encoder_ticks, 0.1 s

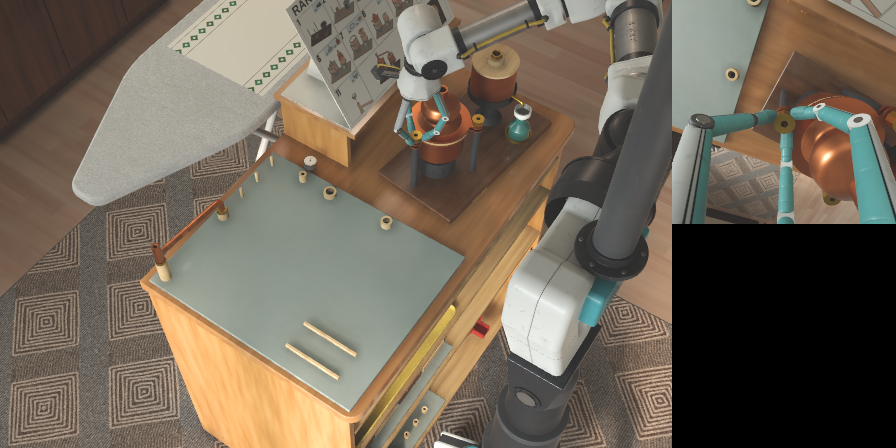R joints 93 69 -116 113 81 -69 143, 488 -391 184, 0 0 -100, -13 -99 0, 19, tips 0 -15 198, 16 6 199, -11 10 199. Torso joints 529. Base. Camera -146 678 1615, 37 -45 -81, -81 -58 -4
3106,2834,730,3337,2969,1266,3680,19,0,-15,198,16,6,199,-11,10,199,529,0,0,2048

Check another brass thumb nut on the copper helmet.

3104,2832,733,3335,2971,1265,3709,4,0,5,191,-16,-5,186,12,-12,186,529,0,0,2048
